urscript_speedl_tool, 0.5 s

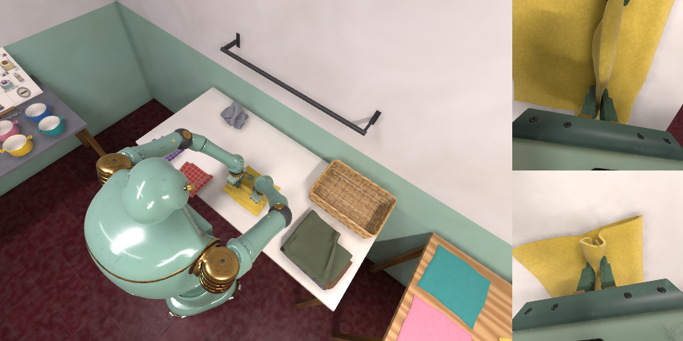R 84 1263 573, -7 99 8, -64 1 -77, 11. L -27 1265 656, 7 99 -7, -64 -1 -77, 9. Base. Camera 1288, 5 86 51, 100 -6 0

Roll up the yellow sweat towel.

speedl(in_tool([-0.001, 0.012, -0.018, 0.00, 0.00, 0.00]), a=5) # right
rq_move(242) # right
speedl(in_tool([0.001, 0.012, -0.019, 0.00, 0.00, 0.00]), a=5) # left
rq_move(245) # left
set_base([0.000, 0.000, 0.000])
